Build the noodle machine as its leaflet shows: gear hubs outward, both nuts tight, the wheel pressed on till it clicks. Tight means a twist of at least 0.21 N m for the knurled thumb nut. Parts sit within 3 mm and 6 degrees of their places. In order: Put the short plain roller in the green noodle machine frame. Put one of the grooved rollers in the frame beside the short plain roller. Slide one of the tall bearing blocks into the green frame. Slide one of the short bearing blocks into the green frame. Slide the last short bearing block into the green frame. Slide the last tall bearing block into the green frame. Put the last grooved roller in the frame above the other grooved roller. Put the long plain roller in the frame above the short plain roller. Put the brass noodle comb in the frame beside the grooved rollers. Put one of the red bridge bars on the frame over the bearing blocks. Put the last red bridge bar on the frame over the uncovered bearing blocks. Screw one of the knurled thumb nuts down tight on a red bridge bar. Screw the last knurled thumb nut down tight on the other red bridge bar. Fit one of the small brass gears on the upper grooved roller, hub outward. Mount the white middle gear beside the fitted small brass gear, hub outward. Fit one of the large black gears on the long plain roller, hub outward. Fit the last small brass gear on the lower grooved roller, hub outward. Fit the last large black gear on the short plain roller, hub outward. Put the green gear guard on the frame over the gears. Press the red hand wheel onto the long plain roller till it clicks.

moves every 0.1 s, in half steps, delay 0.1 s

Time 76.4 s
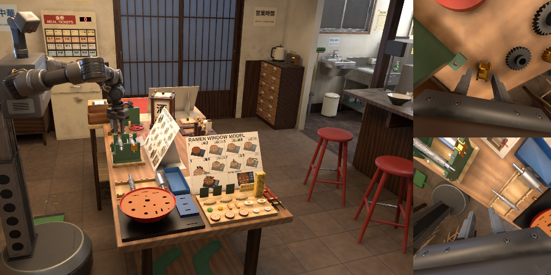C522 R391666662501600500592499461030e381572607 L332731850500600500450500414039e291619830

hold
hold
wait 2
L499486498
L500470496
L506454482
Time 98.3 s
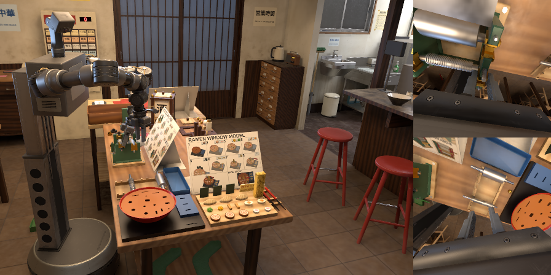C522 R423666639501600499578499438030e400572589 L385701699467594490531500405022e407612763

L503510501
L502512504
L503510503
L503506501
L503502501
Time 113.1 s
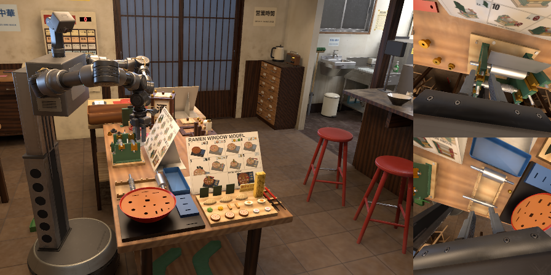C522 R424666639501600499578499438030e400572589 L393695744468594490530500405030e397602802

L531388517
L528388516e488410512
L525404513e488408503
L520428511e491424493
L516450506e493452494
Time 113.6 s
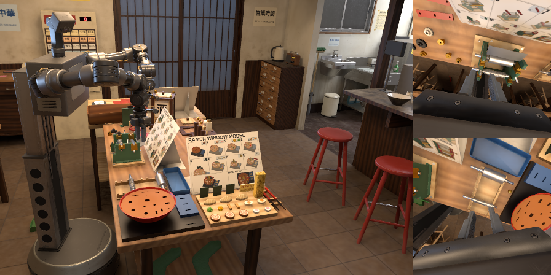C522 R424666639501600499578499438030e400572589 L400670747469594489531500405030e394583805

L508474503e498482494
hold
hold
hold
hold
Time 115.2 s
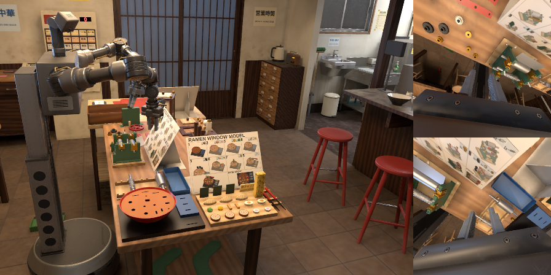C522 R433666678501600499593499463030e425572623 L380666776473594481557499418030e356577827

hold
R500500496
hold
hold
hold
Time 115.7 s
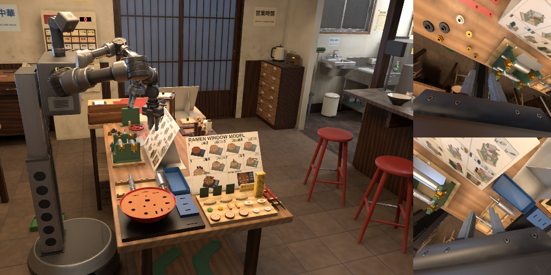C522 R433666678501600500593499463030e426572624 L380666776473594481557500418030e356577827

hold
hold
R494508485500496500500
R487518473500492500517
R477536451500488500500
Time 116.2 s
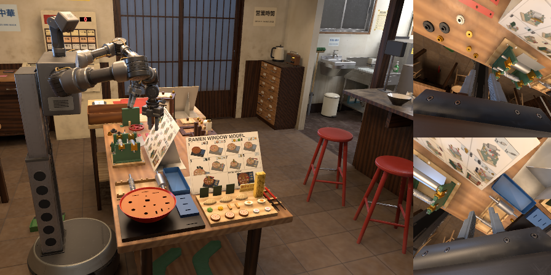C522 R433667678501600500593499464030e425572623 L380666776473594481557500418030e356577827

R470548432500484500500
R462566414500478500500
R458576403501470502500
R454586400501462502500e483554418
R454590404500454500500e478572416
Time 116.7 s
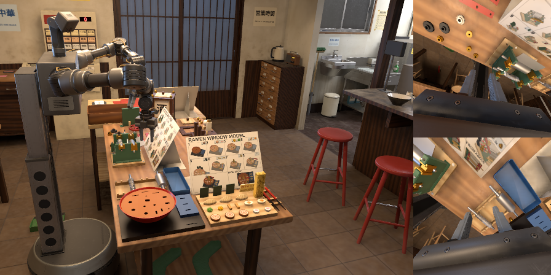C522 R426679661501600500598499479047e424581608 L380666776473594481557500418030e356577827

R456594410500450500500e471584415 Le500498500
R460598413500450500500e464590413
R467596416500456500500e457584418
R471590419500464500500e455570428
R476576432500476500500e459554443
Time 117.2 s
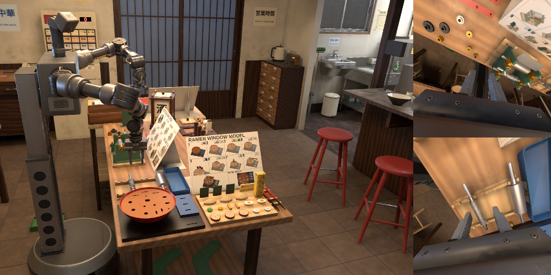C522 R416702639500600500598500518047e417600588 L380666776473594481557500418030e356577827

R480564446500484500500e468538459
R488550466
R494538481500496500500
R498522494
hold
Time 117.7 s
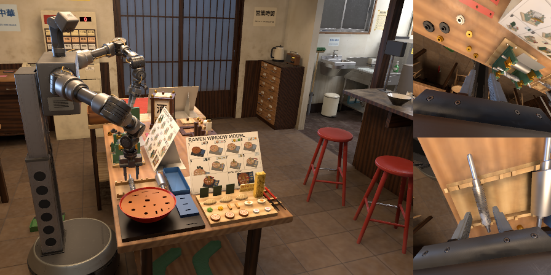C522 R412717627500600500595500531047e410609579 L380666776473594481557500418030e356577827

hold
R500498500
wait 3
R501518502
R502534504
R502544504
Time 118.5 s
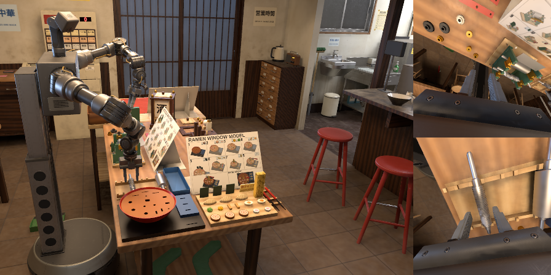C522 R412719627500600500595500531047e410610579 L380666776473594481557500418030e356577827

R503538501
R500526500
hold
R498500501501500497500
R501498502501500497460
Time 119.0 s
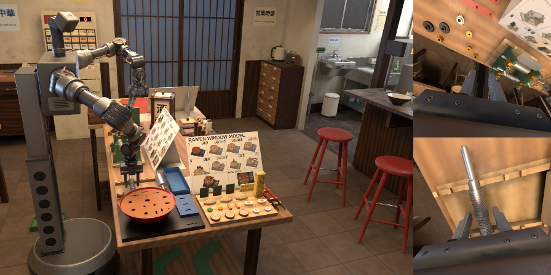C522 R412727628500600500595500531047e411615582 L380666776473594481557500418030e356577827

R500500500500500500460
R500500500500500500460
R500500500500500500460
hold
hold
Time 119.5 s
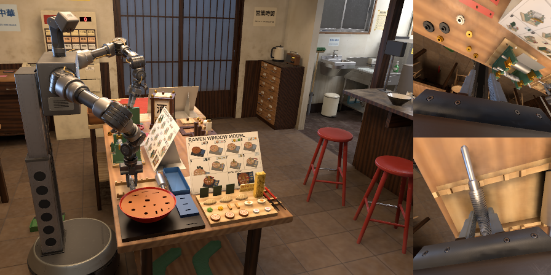C522 R412727628501600500595499531027e411615581 L380666776473594481557500418030e356577827

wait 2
R500478500
R499456503
R497438508499500503500e506458493
R488430518498500505500
R473420544498498510500
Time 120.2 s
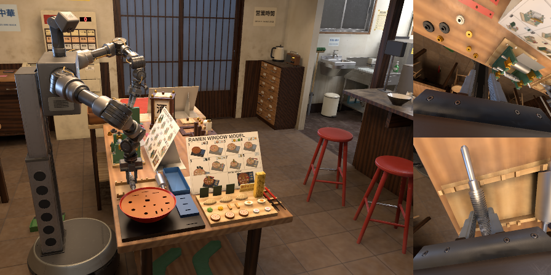C522 R412721628500600500595500531027e411612580 L380666776473594481557500418030e356577827

R458414571496498512500
R447412596495500515500
R441414609494500516500e564454618
R438416617494500516500e561452637
R438420621494498516500e553450649
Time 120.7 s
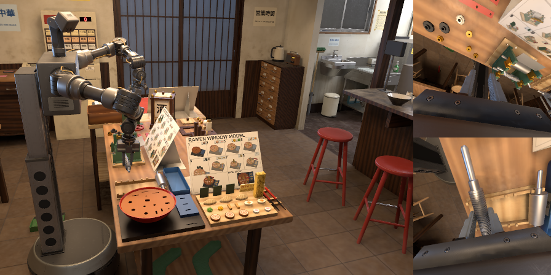C522 R402701645490599497595510531027e421602596 L380666776473594481557500418030e356577827

R438428627495500515500e539456651
R440436633496500512500e526460656
R442450637498500512500e512472653
R444460642498500510500e502480655
R448476645498500510500e489494652
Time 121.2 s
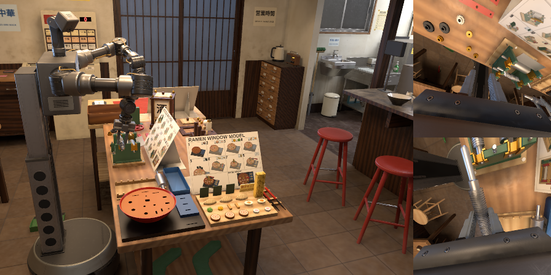C522 R388686675480598493593521531027e429593632 L380666776473594481557500418030e356577827

R455494647e479506647
R461516640e471524638 Le500502500
R468532626e465532620
R475548597e467542592 Le500502500
R485554567e474548563
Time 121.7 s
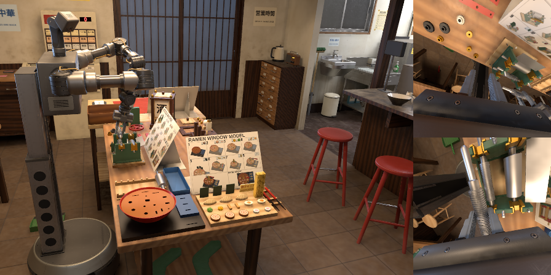C522 R378686708476597491592526530027e424595666 L380666776473594481557500418030e356577827

R494552533e484542535
R500544511e492532512
R502524499e498518501
R501508497e500506500
Re501500497
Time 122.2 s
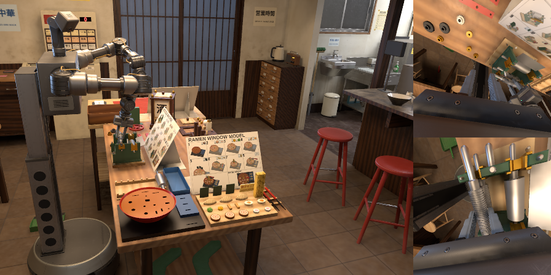C522 R376698718476597492592526530027e420604675 L380666776473594481557500418030e356577827

hold
hold
hold
hold
R499498498
R501502497
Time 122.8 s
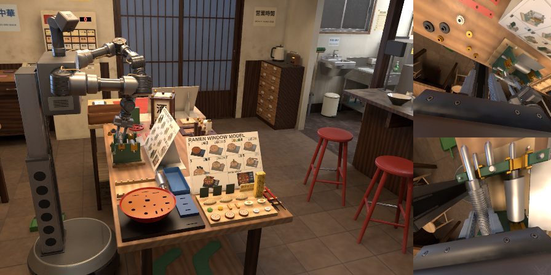C522 R376698717476597492592525530027e420605675 L380666776473594481557500418030e356577827

R501506497500498500500
R502508499
R500506500
R500506500
R500506500
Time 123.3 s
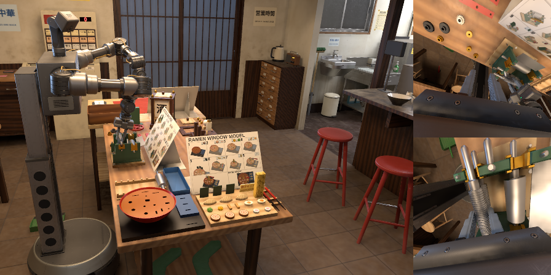C522 R376700717476597492592525531027e420606675 L380666776473594481557500418030e356577827

R500508500
R500508500
R500508500
R500504500
hold
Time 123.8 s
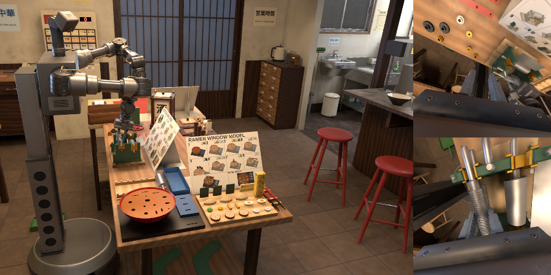C522 R376702717476597492592526531027e419608675 L380666776473594481557500418030e356577827

hold
hold
R500496500
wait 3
R500500500500500500510
R500500500500500500506
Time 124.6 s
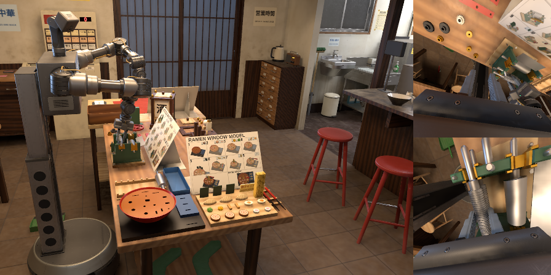C522 R376702717476597492592525531027e420608675 L380666776473594481557500418030e356577827

hold
hold
hold
hold
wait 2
R504482500
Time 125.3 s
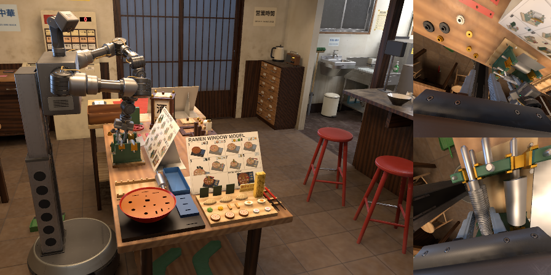C522 R376702717476597492592525531033e419608675 L380666776473594481557500418030e356577827

R510464502
R518446497501500497500
R529442486502500495521
R549438460504500488500
R568440435508500482500
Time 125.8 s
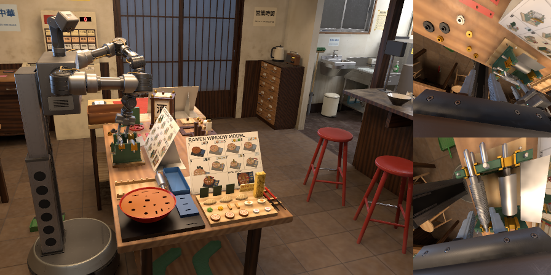C522 R381692716478597493592523531033e421601673 L380666776473594481557500418030e356577827

R585456406511500474500e530438399
R593478390511500469500
R595506380510500468500
R591528380510498468500
R585546382510500468500
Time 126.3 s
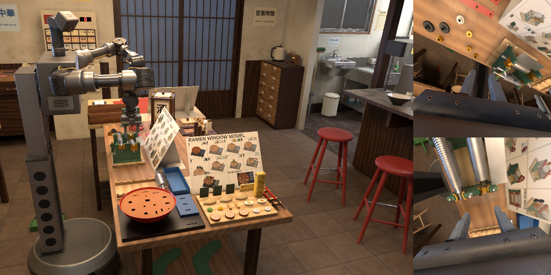C522 R402686692501600501595498532054e428590648 L380666776473594481557500418030e356577827

R582554384509500468500
R580560385509500470500e486550352
R578564385510500472500e467558338
R578568385510500472500e450560328
R579568387508500473500
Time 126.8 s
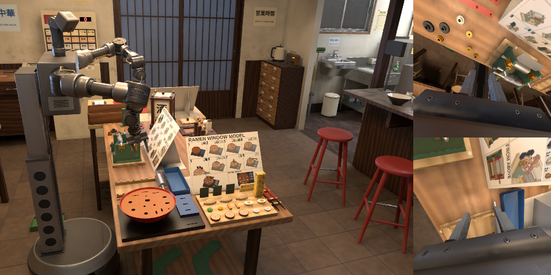C522 R423702662527596511590471531054e424603605 L380666776473594481557500418030e356577828

R577566392507500475500
R573558400508500477500
R566548419507500480500
R555538438506500482500e451522438
R538530467505498487500e474518474
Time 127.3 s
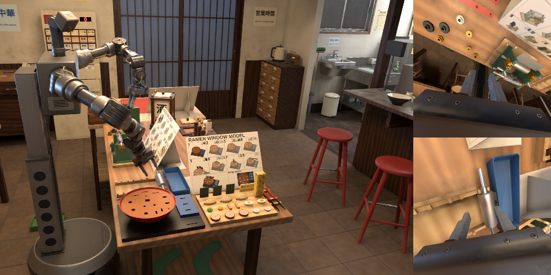C522 R438714641542589514585455529054e410612579 L380666776473594481557500418030e356577827

R526524485504498490500
hold
R504504500
R503500501
hold
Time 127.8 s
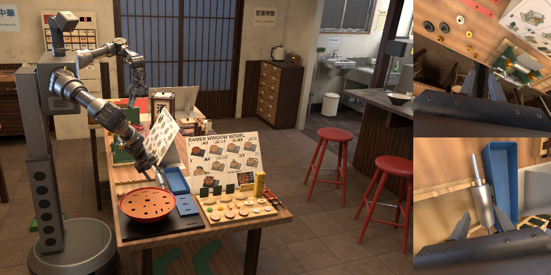C522 R442718637547587517582450529054e406615576 L380666776473594481557500418030e356577827

R501500502
hold
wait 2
R509508505500504500500
R516518508
R522528512500504500500
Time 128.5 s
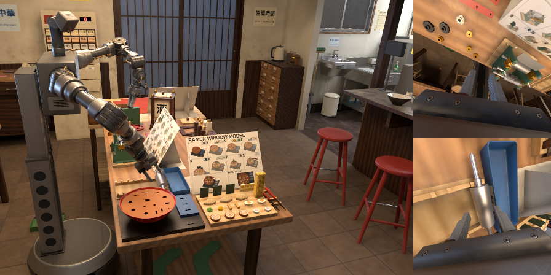C522 R444719638548587516582450528054e406616576 L380666776473594481557500418030e356577827

R522532510
R518530508501502502500
R513524505
R508514503
hold
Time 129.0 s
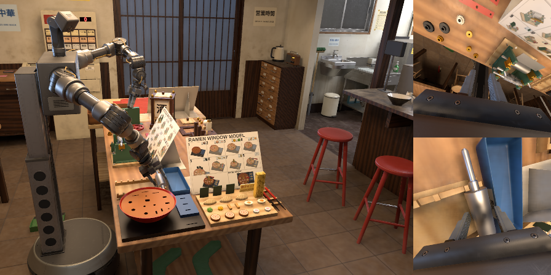C522 R448726640547587516583451526054e409620582 L380666776473594481557500418030e356577827

R500500500
R500500500499500498460
R499500498499500498460
R500500500500500500460
hold
R500498500500500500460
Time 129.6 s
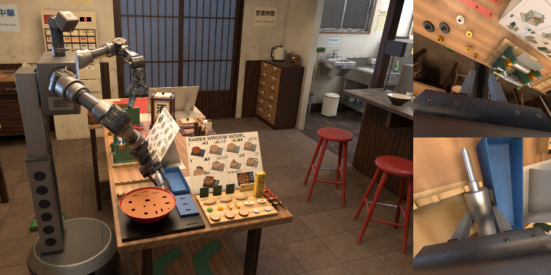C522 R448726640548587515583450526044e409621582 L380666776473594481557500418030e356577827

R500498500500500500490
R500498500500500500490
R500498500500500500490
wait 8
R500478500
R500458500
R501440502e501462487
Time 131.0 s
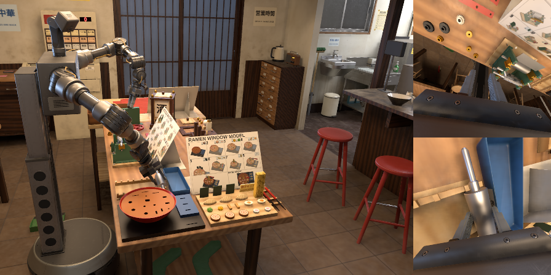C522 R448725640547587515583451526043e409620582 L380666776473594481557500418030e356577827

R493434509500500500500
R485432528498500505500
R476432551497500508500
R465430582496500512500
R452428602495500515500e564456597
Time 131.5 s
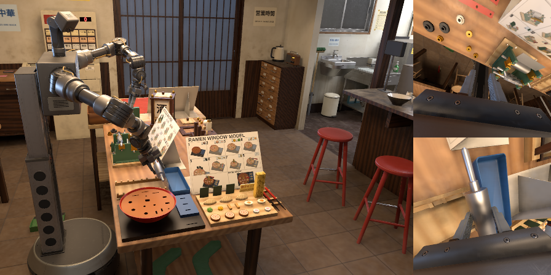C522 R445710646543589514585455527043e412612582 L380666776473594481557500418030e356577827

R442426615494498516500e571450629
R436428617494498516500e564444644
R432430617494500516500
R426434615494500518500
R420438615492500518500
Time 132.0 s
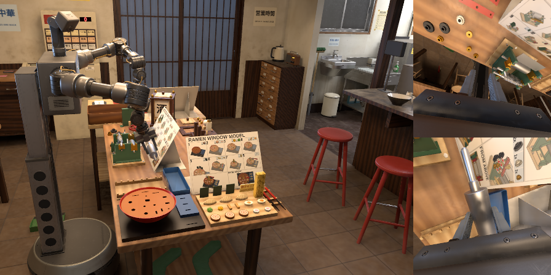C522 R431694672530595510590468529043e426600611 L380666776473594481557500418030e356577827

R418442614493498520500e510440660
R415448618493498520500e496434662
R412458617493498520500e484448650
R406474619493500520500e475476644
R409492614493500520500e470502631
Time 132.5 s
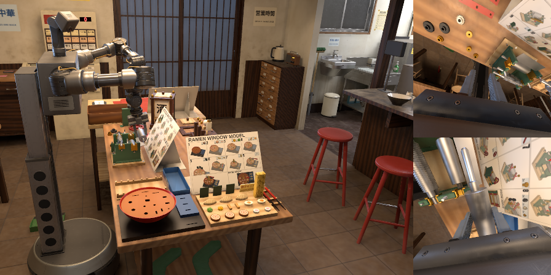C522 R411683700514599504594485531043e428588647 L380666776473594481557500418030e356577827

R416514606495500519500e470520614
R429532590496500517500e470534595
R448544567498500512500
R467550542499500507500
R486546519
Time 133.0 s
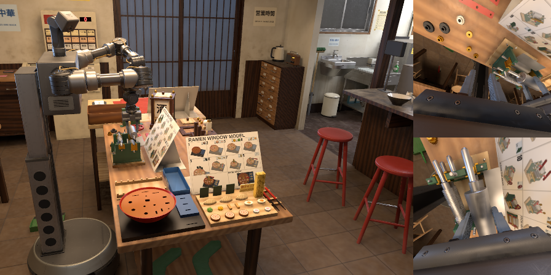C522 R394692723500600500595500531043e420596675 L380666776473594481557500418030e356577827

R493538505
R499520498
hold
hold
hold
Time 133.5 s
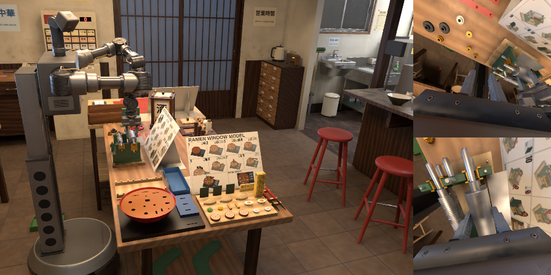C522 R394698723500600500595500531043e420600676 L380666776473594481557500418030e356577827

hold
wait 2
R500498500
R498500501501498502500
R498504501
R500506500503500501500
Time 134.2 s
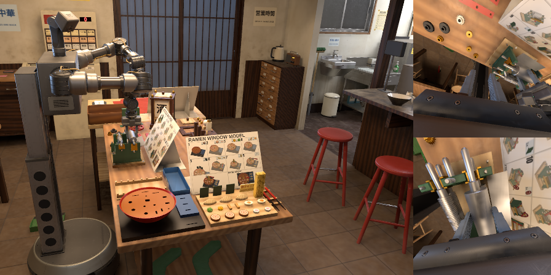C522 R393698723499600500595501531043e420601676 L380666776473594481557500418030e356577827

R500506500
R499506498
R500506500
R500506500
R498506501
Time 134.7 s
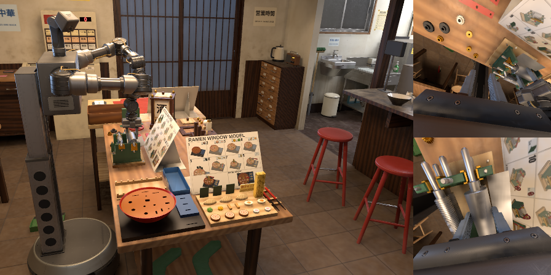C522 R394701723499600501595501531043e420603676 L380666776473594481557500418030e356577827

R497506499
R497504499
hold
hold
R499494498
hold
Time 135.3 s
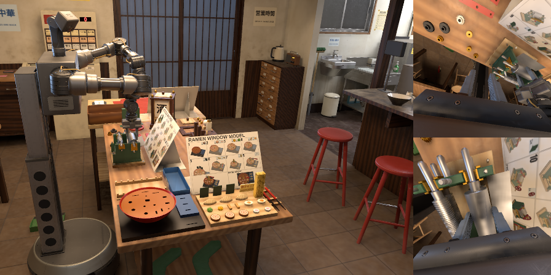C522 R394702723500600500595500531043e419604676 L380666776473594481557500418030e356577827

hold
R500496500
hold
hold
R498500501500500500510
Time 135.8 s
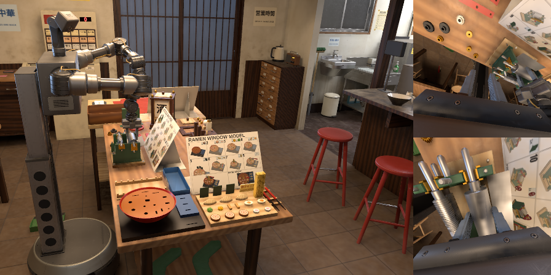C522 R394702723499600501595501531043e420604676 L380666776473594481557500418030e356577827

R498500501500500500506
hold
hold
hold
hold
